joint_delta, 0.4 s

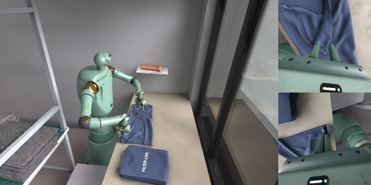R joints 40 70 -53 113 109 -98 -24, 354 -334 885, -13 16 -98, -99 -4 12, 3. L joints 66 24 -80 99 97 -121 -7, 445 107 883, 8 15 -99, 87 -49 -1, 30. Torso joints 362. Base. Camera 676 -1376 1877, -15 87 -47, 98 17 1

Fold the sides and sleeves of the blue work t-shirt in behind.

R562414463378570386518502 L500500500500500500499500 B500500500
